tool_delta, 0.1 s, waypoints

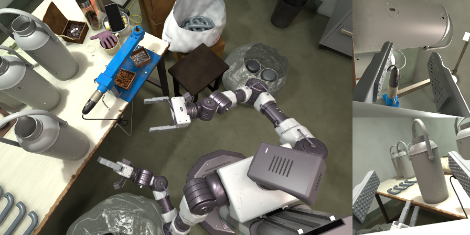R -119 714 249, -93 -31 -20, -23 6 97, 102. L -361 907 116, -76 -58 31, 53 -82 -22, 50. Camera 1663, -3 95 32, 100 4 0

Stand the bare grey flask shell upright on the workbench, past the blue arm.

done
